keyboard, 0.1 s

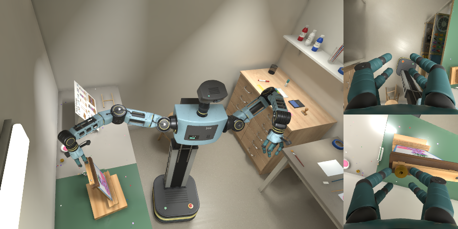R -385 1179 749, 17 98 6, 59 -5 -81, 35, tips 19 -26 131, 19 26 131, -19 25 131, -19 -25 131. L 672 978 753, 4 95 -31, -92 -9 -38, 36, tips 19 26 131, 19 -26 131, -19 -26 131, -19 26 131. Base. Camera 1589, 8 70 71, 99 -12 0

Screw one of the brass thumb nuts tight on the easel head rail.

-
